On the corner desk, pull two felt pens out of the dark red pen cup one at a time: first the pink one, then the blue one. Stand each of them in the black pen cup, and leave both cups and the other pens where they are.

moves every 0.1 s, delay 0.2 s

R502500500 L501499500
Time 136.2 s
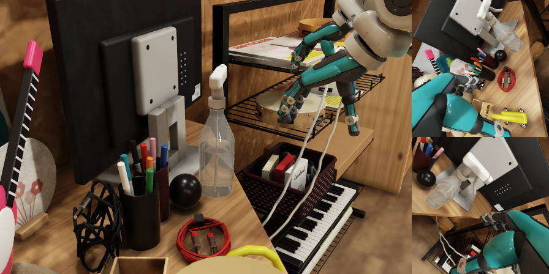C524 R548546421500600500420500560064t510492581i514569582m503570583r492570580l481569568e602530441 L534543357500600500580500440063t510508581i514431582m503430583r492430580l481431568e575539313

hold
Lr500507501l500502501
L502500500i501500500m501500500r500528496l501516505
R501499500 Li502500500r501542478l504535497
Lm501500500r502533465l505539478
Lr501514470l503525470
Ll501507477
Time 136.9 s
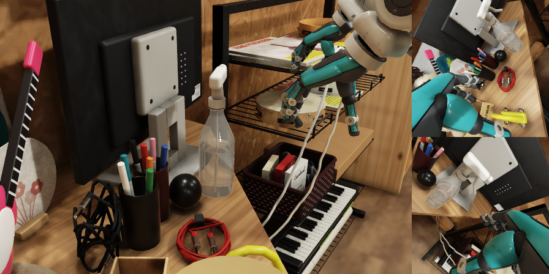C524 R548546421500600500420500560064t510492581i514569582m503570583r492570580l481569568e602530441 L534543357500600500580500440063t510508581i515431582m503430583r492459575l483450572e575540313

Ll500500490
Ll500499496
L501500499r500500499
L498501496502498500500
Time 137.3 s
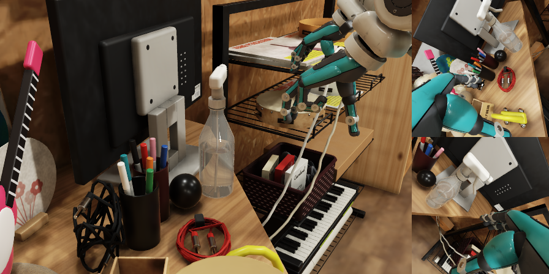C524 R548546421500600500420500560064t510492581i514569582m503570583r492570580l481569568e602530441 L534543357500600500580500440063t510508581i516431582m504430583r493473545l486475542e575540313

L494505490505494499500
L490510484508491497500e491519492
L485516482509490495500e485526491
L481521484510489494500e481531492
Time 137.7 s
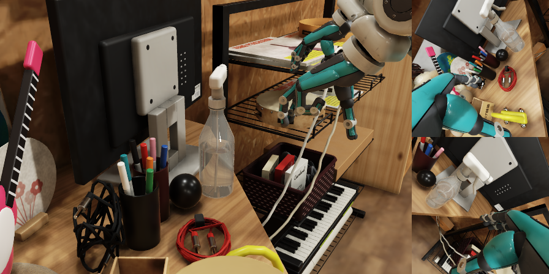C524 R548546421500600500420500560064t510492581i514569582m503570583r492570580l481569568e602530441 L532545355501600505583502445063t510508581i516431582m504430583r493473544l486474540e573544311

L478525490511488493500e476534496
L476527499510489492500e471535502
L475527511507491493500e465532510
L476522523504493495500e462525517
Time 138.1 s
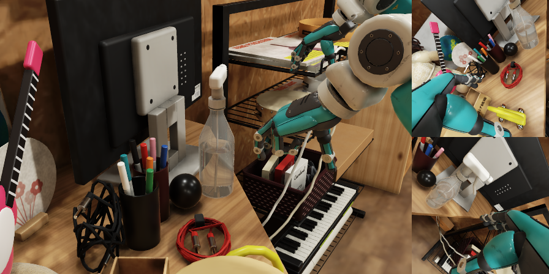C524 R548546421500600500420500560064t510492581i514569582m503570583r492570580l481569568e602530441 L523554350509597521591500459063t510508581i516431582m504430583r493473544l486474540e564558309

L479514532500495498500e462517525
Re498500499 L483505537498496501500e464508529
L487498539496496504500e469501532
Re498500499 L492490538494496507500e474492531
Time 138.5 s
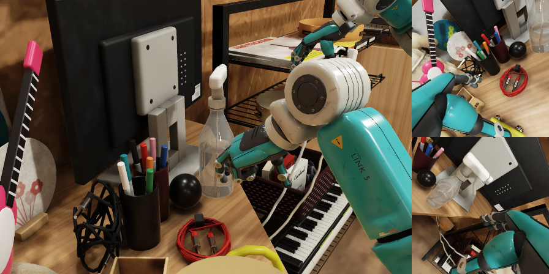C524 R548545421500600500420500560064t510492581i514569582m503570583r492570580l481569568e602530441 L513562360513596526595496468063t510508581i516431582m504430583r493473544l486474540e549565318

L496487534494496508500e481487529
L498486527495496509500e487487523
L500488519496497508500e491490518
L501492511498498505500e495494511
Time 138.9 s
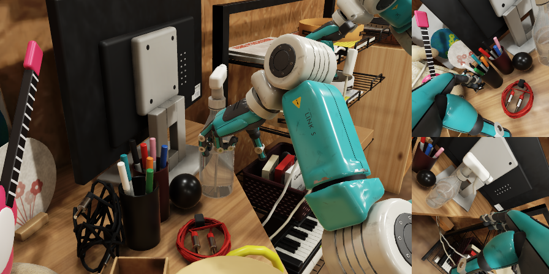C524 R548546421500600500420500560064t510492581i514569582m503570583r492570580l481569568e602530441 L510560373504598520596501473063t510508581i516431582m504430583r493473544l486474540e542562327

L502496505
hold
hold
hold
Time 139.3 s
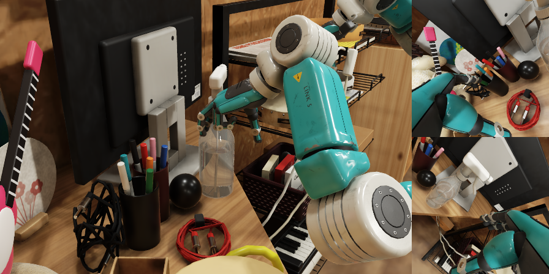C524 R548545421500600500420500560064t510492581i514569582m503570583r492570580l481569568e602530440 L509556379496599516597508476063t510508581i516431582m504430583r493473544l486474540e540559332

hold
L502499500
hold
L503499500
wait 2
L501499500
Lt500498501i500502501m500502500
L499499503501498501500
L496500505502495501500t500497501i500503501m500503500
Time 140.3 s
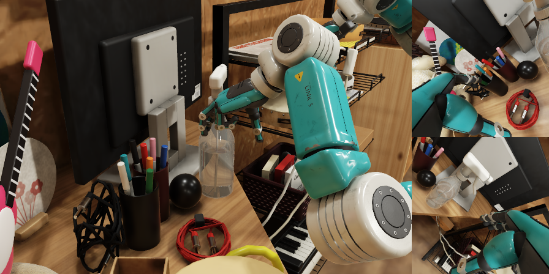C524 R548545421500600500420500560064t510492581i514569582m503570583r492570580l481569568e602530440 L509556379496599516597508476063t510508581i516431582m504430583r493473544l486474540e540559332

L491502509504491500500t500495501l500500499
L487503512505487500500t500483503i499508502m500508501r500500498
L485503514506485501500t500497500i500502500m500505500r500500499
L484504515507484501500t500497499i500504499m500507500
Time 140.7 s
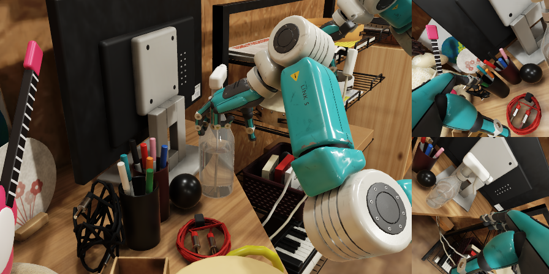C524 R548545421500600500420500560064t510492581i514569582m503570583r492570580l481569568e602530440 L506557381494598520598509485059t510503583i516434583m504434583r493473544l486474539e539559335

L484504515507484501500t500498498i500504498r500500501
L483504516507484501500i500506499m500508500
L483504517507484501500t500495499i500509500m500505500
L482504517507484501500t500495500i500508500m500508500
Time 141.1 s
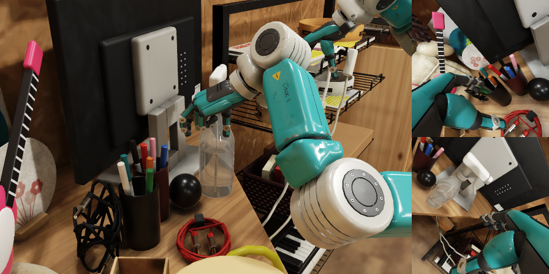C524 R548546421500600500420500560064t510492581i514569582m503570583r492570580l481569568e602530440 L500558387489596526599510506045t510496583i515441583m504441583r493473543l486474539e537559339

L480505519507484501500i500509500
L477506521507484501500t500496500m500505500
L474506523506486501500t500496500m500505500
L473507524505489501500t500496500
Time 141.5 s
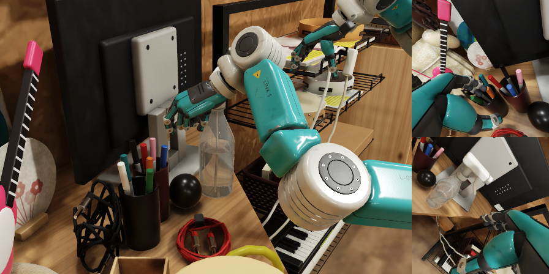C524 R548545421500600500420500560064t510492581i514569582m503570583r492570580l481569568e602530440 L490561396481592533594508532029t510490582i515452583m504450583r493473544l486474539e534559351

L478506521503492501500t500495499i500503499m500503499
L485504515502495501500t501484496i499508498m500508497r500500499l501500499
L492502508t500498500i501500500m501500500r501500500l501500500
Li500497501r501500500
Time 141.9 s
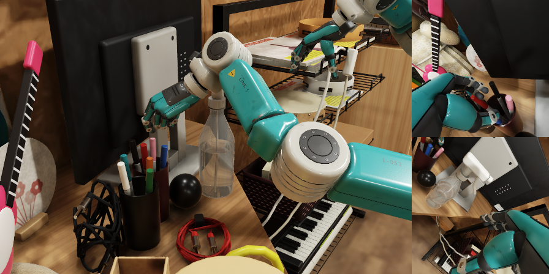C524 R548546421500600500420500560064t510492581i514569582m503570583r492570580l481569568e602530440 L480563404475590535589507545021t510486582i515454583m504454583r493473544l486474539e534558362

Lm500496501r500500501l500500501
Lr499500500
hold
L502502502
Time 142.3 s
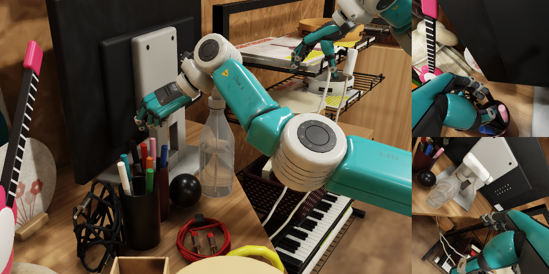C524 R548545421500600500420500560064t510492581i514569582m503570583r492570580l481569568e602530440 L477564407474590535588507547019t510483582i515454583m504455583r494473544l486474539e535558366

L501507507
L500513509
L501518505
L502518500e497508496
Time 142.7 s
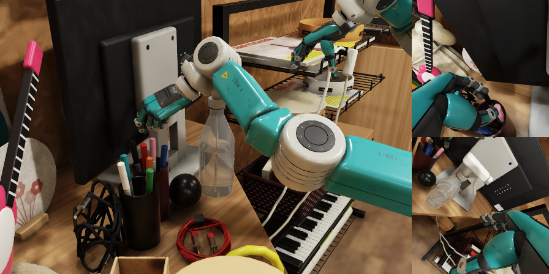C524 R548545421500600500420500560064t510492581i514569582m503570583r492570580l481569568e602530440 L477566408474590535588507547019t510484582i515454583m504454582r493474544l486474539e535558367

L502515497
L502510497
L502505499
hold
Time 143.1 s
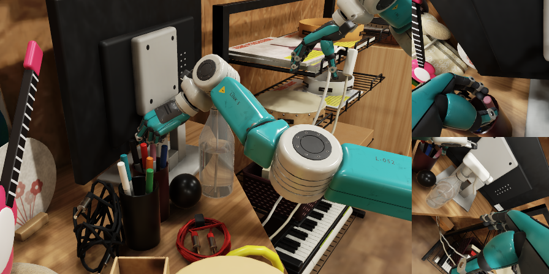C524 R548545421500600500420500560064t510492581i514569582m503570583r492570580l481569568e602530440 L477573409474590535588507547019t510484582i515454583m504454582r493474544l486474539e534561365

hold
Lt500494500i500507500m500504501
hold
Lt500494500i500507499m500505500
Lt500495499i500507499m500506499
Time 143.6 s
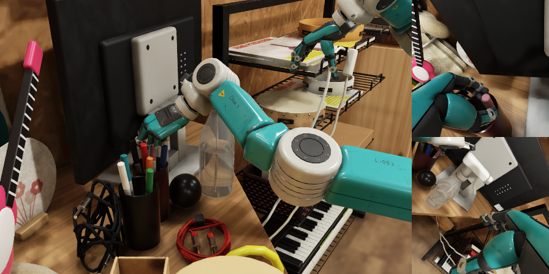C524 R548545421500600500420500560064t510492581i514569582m503570583r492570580l481569568e602530440 L477574409474590535588507547017t510483582i515455583m504455583r493474544l486474539e534562365

Lt500495500i500506500m500506500
Lt500499500i500501500m500505500
Lt500497499i500503499m500501499
Lt500494498i499505498m500502498r500500499l500500499
